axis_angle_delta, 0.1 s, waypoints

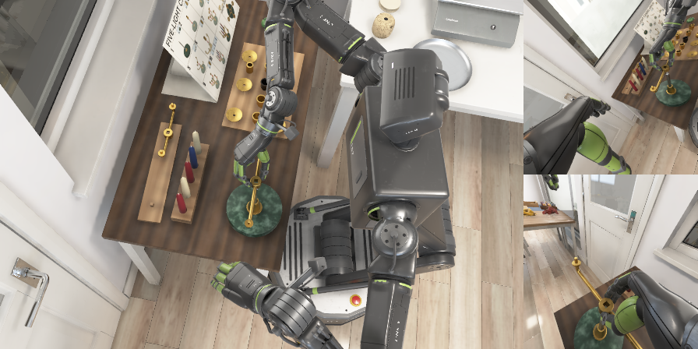R 345 5 235, -18 43 -89, 92 40 0, 22, tips 16 28 124, 23 67 125, 7 64 126, -10 43 56, -22 42 51. L 361 324 399, 0 0 -100, -76 64 0, 96, tips 15 12 123, 21 -106 124, 4 -106 125, -13 -107 122, -28 -104 102. Base. Camera 382 533 1448, -4 -41 -91, -100 -1 5

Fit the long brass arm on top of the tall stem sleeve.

right position: 0.0 0.0 0.1; rotation: 0.28 0.95 -0.11 4.4; gripper: 0.8; thumb: 0.5 2.7 -1.0; index: -0.2 -1.4 -0.4; middle: -0.1 -1.4 -0.6; ring: 0.0 -0.1 0.0; little: 0.1 -0.1 0.1
left position: 0.0 0.0 0.0; rotation: 0.66 -0.40 0.63 0.7
base: 0.0 0.0 0.0
